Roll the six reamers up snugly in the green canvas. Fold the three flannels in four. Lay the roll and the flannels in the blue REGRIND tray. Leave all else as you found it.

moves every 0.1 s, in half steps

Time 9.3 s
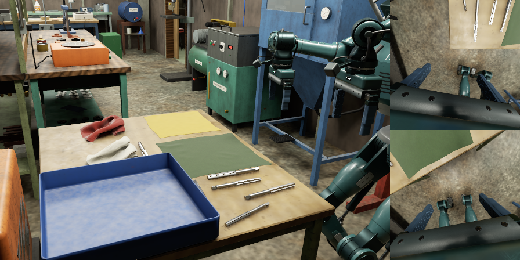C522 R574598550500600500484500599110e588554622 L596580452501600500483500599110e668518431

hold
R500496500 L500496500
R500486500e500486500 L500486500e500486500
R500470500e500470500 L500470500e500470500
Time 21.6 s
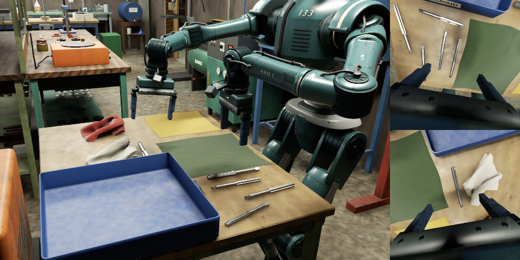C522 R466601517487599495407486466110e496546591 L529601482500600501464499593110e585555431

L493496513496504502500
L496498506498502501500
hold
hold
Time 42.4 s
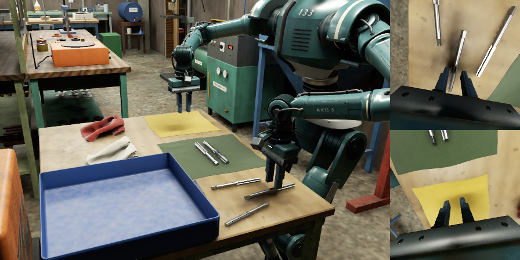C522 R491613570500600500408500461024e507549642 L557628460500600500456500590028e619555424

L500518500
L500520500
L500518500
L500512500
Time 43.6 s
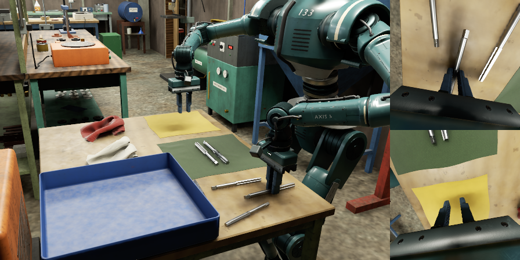C522 R491613570500600500408500461024e507549642 L556633460500600500457500590014e618557425

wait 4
L500498500
L500492500
L500478500
L500466500
L496456502500502500500
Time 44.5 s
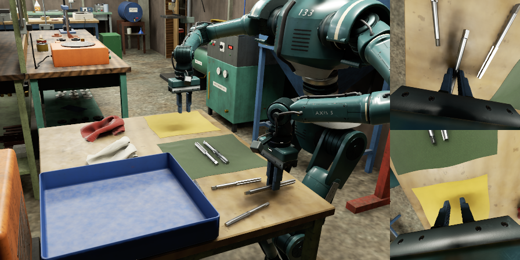C522 R491613570500600500408500461024e507549642 L556629460500600500457500590014e619555424

L493456508500508500500
L482466518499516498500
L472480530500524500500
L464490536500532500500
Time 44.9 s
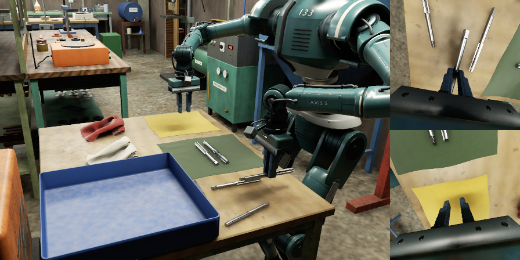C522 R491613570500600500408500461024e507549642 L554622463500600500464500593014e615555424

L463496541500536500500
L461500542500536500500
L459500543498536501500e441516516
L459500543498538501500e439510517
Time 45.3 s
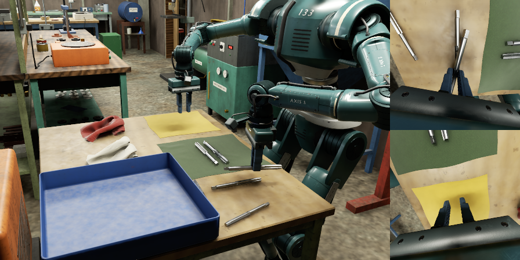C522 R491613570500600500408500461024e507549642 L544621472500600500493500600014e603560427

L459500543500538500500
L461500542500538500500
L461498542500538500500
L459498543501536502500
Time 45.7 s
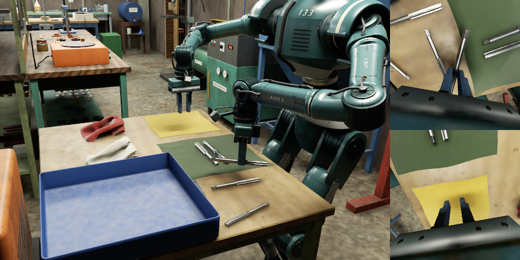C522 R491613570500600500408500461024e507549642 L537622480501600499518500598014e590562432

L460500545501536502500
L462500544500538500500
L461498542500538500500
L461500542500538500500
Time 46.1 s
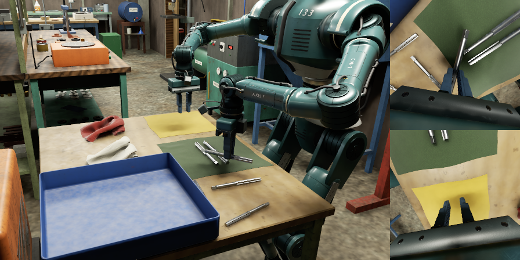C522 R491613570500600500408500461024e507549642 L527622490500600500547500588014e579563438

L461500542500538500500
L459498543500538500500
L460498545500536500500
L462500544501536502500
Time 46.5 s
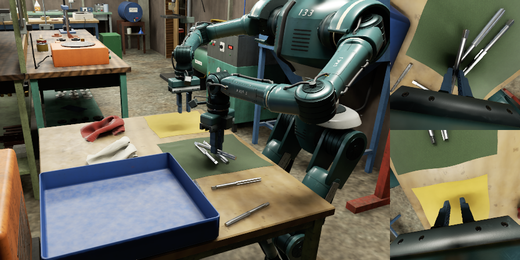C522 R491613570500600500408500461024e507549642 L518622499501600500570500572014e569563446

L461500542501538502500
L461500542500536500500
L463502541500534500500
L468510534500530500500
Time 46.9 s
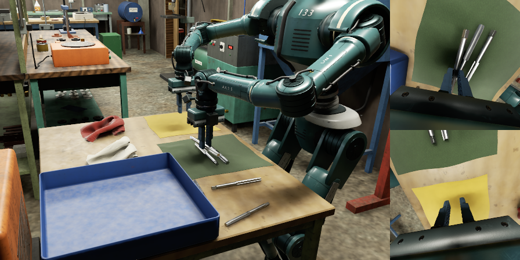C522 R491613570500600500408500461024e507549642 L510622508501600500586499550014e560562455

L477518525501522502500
L488522515501514502500
L495524507
L496518502
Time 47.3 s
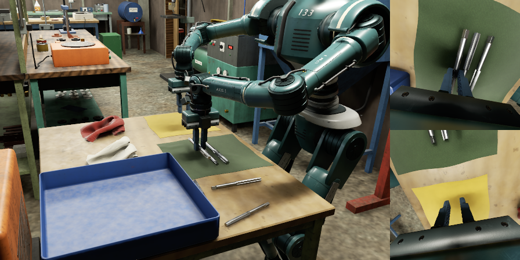C522 R491613570500600500408500461024e507549642 L506627512500600500592500540014e558564459

L500510500
hold
hold
hold
L500500500
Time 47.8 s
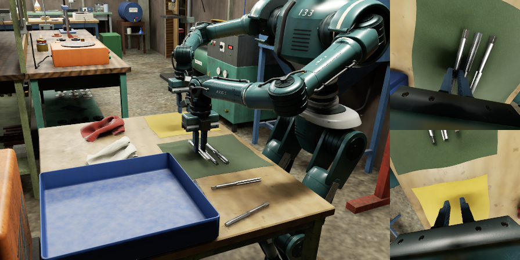C522 R491613570500600500408500461024e507549642 L506628512500600500592500540014e558564459

L500504500
L498508501
L499510503
L501512502
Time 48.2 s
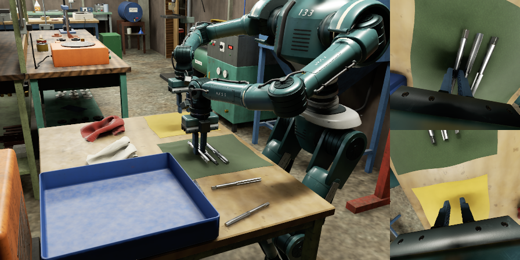C522 R491613570500600500408500461024e507549642 L506630512500600500592500540014e558565460

L500512500
L500508500
hold
L500500500
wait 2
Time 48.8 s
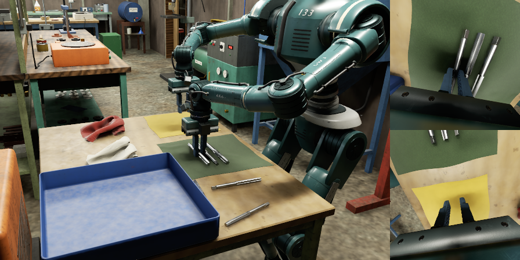C522 R491613570500600500408500461024e507549642 L506632512500600500592500540014e558566460

L500500500500502500510
L500500500500502500506
hold
hold
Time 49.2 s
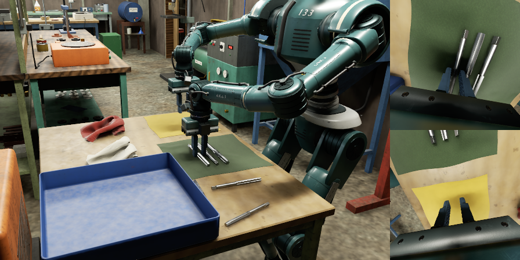C522 R491613570500600500408500461024e507549642 L506632512500600500592500539020e558566460

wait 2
L500490500
L500482500
L500476500
L502480499e494486496
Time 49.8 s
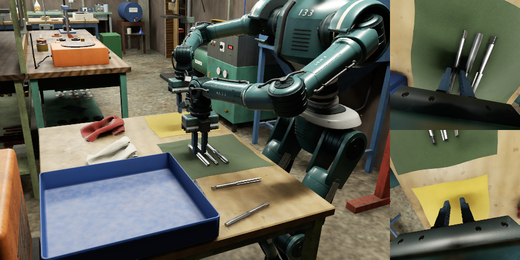C522 R491613570500600500408500461024e507549642 L506629512500600500592500539020e558565460

L500486500
hold
L500500500
hold
L500500500500500500540
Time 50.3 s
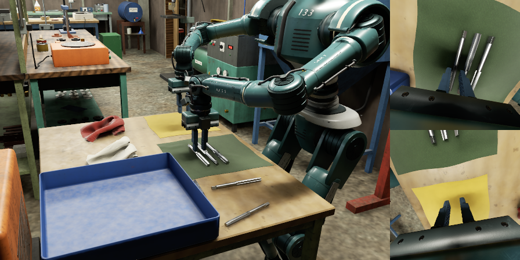C522 R491613570500600500408500461024e507549642 L506627512500600500592500539020e558563459

L503500501500500500540
L504500503500500500540
L507500505500500500540
L512500510500500500540
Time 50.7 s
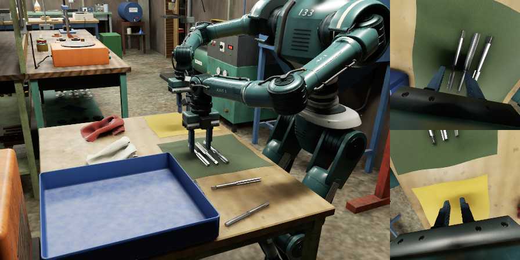C522 R491613570500600500408500461024e507549642 L507627512500600500592500539052e558563459

L514500511500500500540
L513500509500498500535
L513500509
L514500511
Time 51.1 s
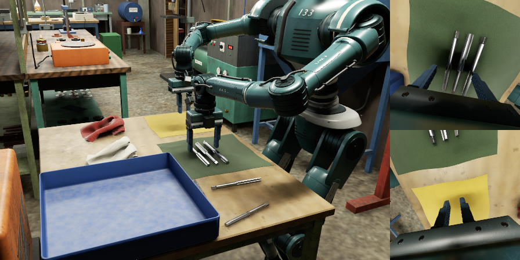C522 R491613570500600500408500461024e507549642 L509627514500600500592500540083e558564459

L514500511
L512500510
L510500506
hold
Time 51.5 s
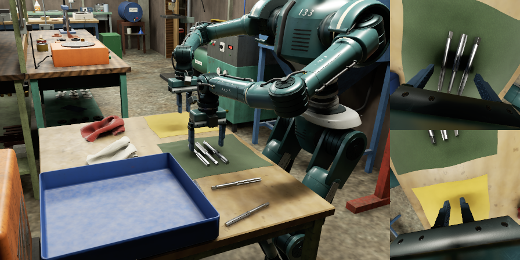C522 R491613570500600500408500461024e507549642 L512627516500600500592500540096e559565459

L503500501
hold
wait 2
L500504500
L500508500
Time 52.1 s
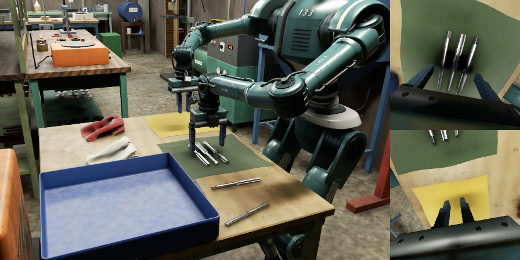C522 R491613570500600500408500461024e507549642 L513627517500600500592500540096e559565459

L500518500
L498524501
L500520500
L500510500
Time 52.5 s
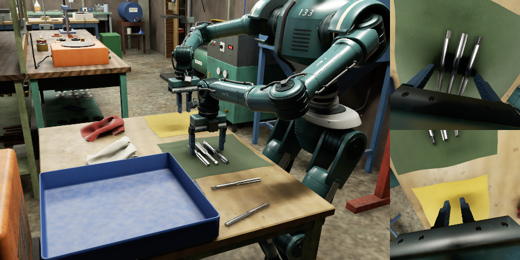C522 R491613570500600500408500461024e507549642 L513631517500600500592500540096e559567460

L500504500
hold
hold
L500500500500500500460
L500500500500500500460
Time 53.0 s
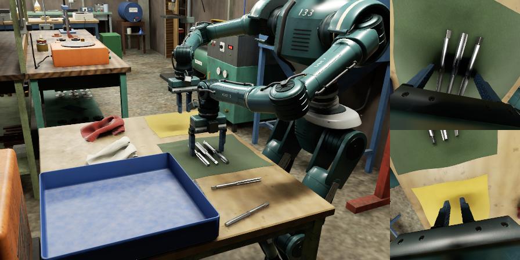C522 R491613570500600500408500461024e507549642 L513632517500600500592500540095e559567460

L500500500500500500460
L500500500500500500460
L500500500500500500466
hold
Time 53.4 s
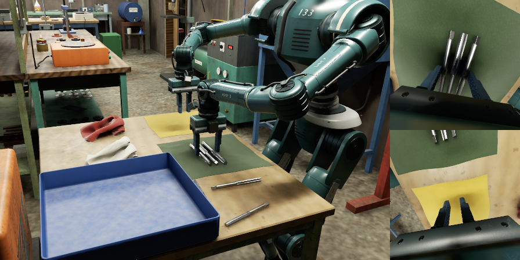C522 R491613570500600500408500461024e507549642 L513632517500600500592500540064e559567460

hold
hold
hold
hold
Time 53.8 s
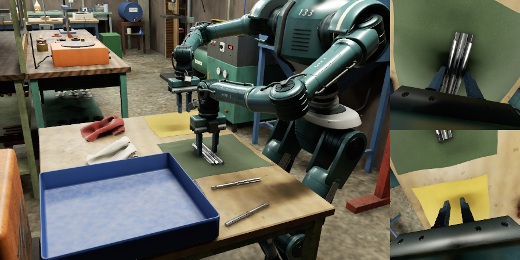C522 R491613570500600500408500461024e507549642 L512632517500600500592500540044e559567460

L500500500500500500508
hold
hold
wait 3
L500498500
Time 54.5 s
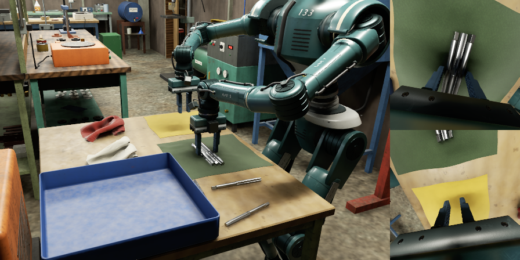C522 R491613570500600500408500461024e507549642 L513632517500600500592500540052e559567460

L500492500
L500480500
L500468500
L502462495500496500500
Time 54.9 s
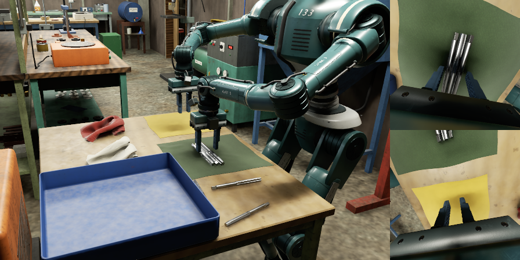C522 R491613570500600500408500461024e507549642 L512628517500600500592500540052e559566459

L505462488499490498500
L509472478499480498500
L512484470500472500500
L517494462500466500500e522496469
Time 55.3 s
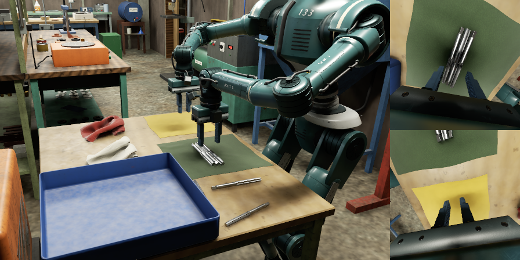C522 R491613570500600500408500461024e507549642 L514622513500600500586500552052e561564455

L518498460500464500500
L517500458500464500500
L517500458500464500500
L517500458500462500500
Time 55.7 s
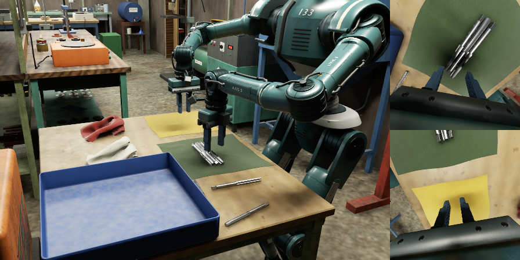C522 R491613570500600500408500461024e507549642 L518622505500600500571500570052e567564448

L518498460500462500500
L518498460500462500500
L517500458500464500500
L517500458500464500500
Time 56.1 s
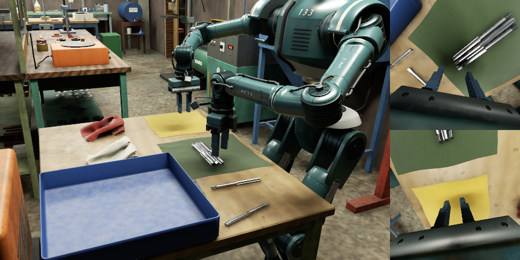C522 R491613570500600500408500461024e507549642 L522621495500600500546500589052e574564442

L517500458500464500500
L518498460500462500500
L520500459499462498500
L518498460499464498500
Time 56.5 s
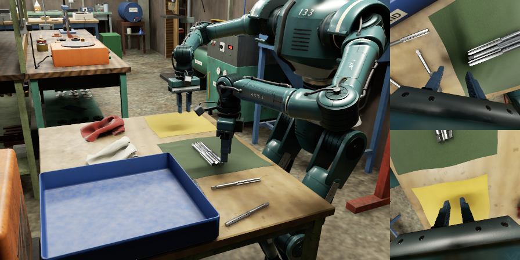C522 R491613570500600500408500461024e507549642 L526621486500600500519500598052e582564437

L518500460500464500500e533492477
L517500458500462500500e533490477
L517498458500462500500
L518498460500464500500
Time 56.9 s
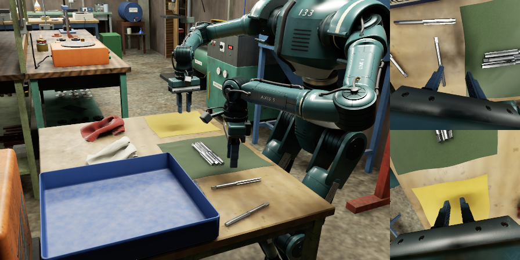C522 R491613570500600500408500461024e507549642 L529621479500600500495500600052e589563433

L519502462500466500500
L514506466500470500500
L511512472500476500500
L506520481500484500500
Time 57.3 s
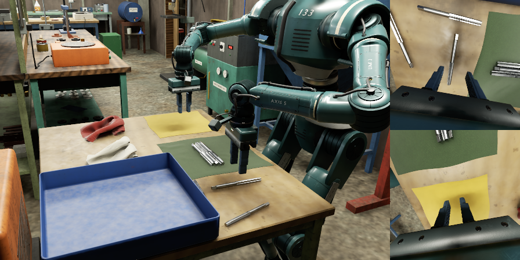C522 R491613570500600500408500461024e507549642 L533622470500600500470500595052e595562430

L504528491500492500500
L503534496
L500534500
L501532502
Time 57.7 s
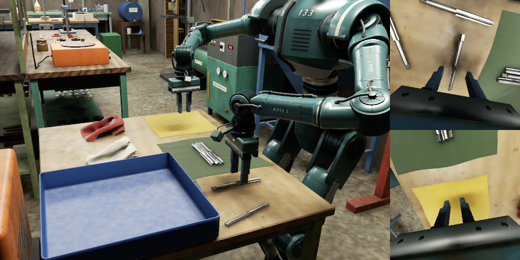C522 R491613570500600500408500461024e507549642 L534627469500600500466500594052e597565431

L501526502
L500516500
hold
L500502500
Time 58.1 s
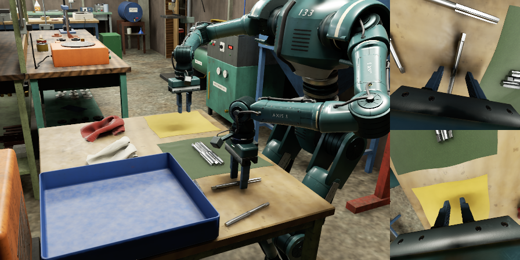C522 R491613570500600500408500461024e507549642 L534632469500600500467500594052e597566432

hold
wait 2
L500500500500500500460
L500500500500500500460
L500500500500500500460
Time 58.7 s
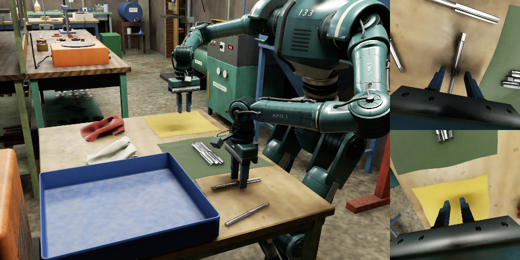C522 R491613570500600500408500461024e507549642 L534632469500600500467500594045e597566432

L500500500500500500460
hold
hold
hold
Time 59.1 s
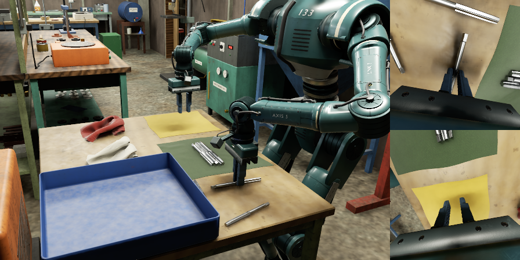C522 R491613570500600500408500461024e507549642 L534632469500600500467500594013e597566432

hold
hold
hold
hold
hold
L500502500
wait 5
L500500500
L500494500
L499482498
L499466498
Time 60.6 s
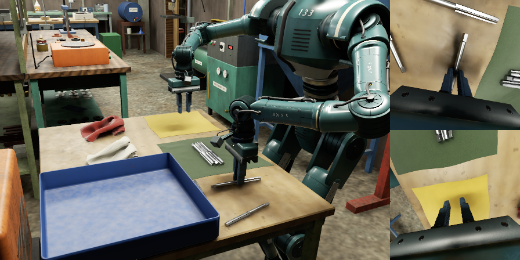C522 R491613570500600500408500461024e507549642 L534632469500600500467500594013e597566431

L499456503
L498452505500504500500
L495460512500512500500
L492472520500520500500
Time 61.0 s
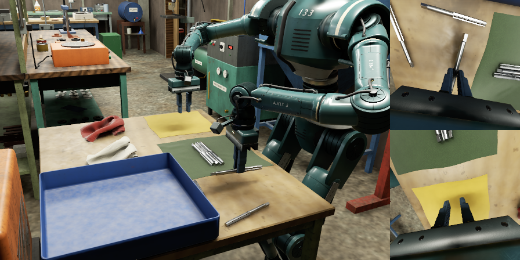C522 R491613570500600500408500461024e507549642 L533622470500600500470500595013e596563430

L487484531500528500500e470494508
L485494537500532500500e466498513
L483500538500534500500e467502514
L484500539500536500500
